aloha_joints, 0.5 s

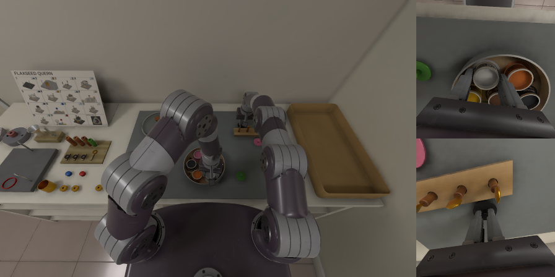R joints 1 69 16 39 0 45 0, 655 -202 39, 18 0 -98, 2 100 1, 12. L joints -37 33 27 109 -1 12 29, 326 -13 52, 0 0 -100, 15 99 0, 53. Torso joints 726. Base. Head 0 55. Camera 16 -1 791, 57 0 -82, 0 -100 0
[-0.652, 0.570, 0.467, 1.894, -0.012, 0.205, 0.515, 0.56, 0.024, 1.206, 0.285, 0.676, 0.009, 0.791, -0.008, 0.13, 0.726, 0.000, 0.000, 0.000, 0.000, 0.959]

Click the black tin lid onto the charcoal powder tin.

[-0.583, 0.456, 0.453, 1.982, 0.013, 0.251, 0.421, 0.56, 0.020, 1.053, 0.305, 0.764, 0.017, 0.836, -0.044, 0.00, 0.726, 0.000, 0.000, 0.000, 0.000, 0.959]
